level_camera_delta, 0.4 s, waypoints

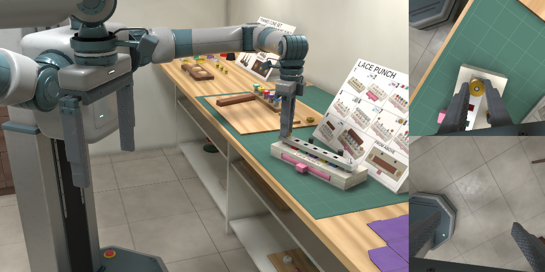R -162 310 634, 0 100 0, -35 0 -94, 128. L 255 498 1225, 0 100 0, 49 0 87, 27. Base. Camera 1382, 0 39 92, 100 0 0

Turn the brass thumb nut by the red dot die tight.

R500500500500500500500 L500500500500503500519 B500500500
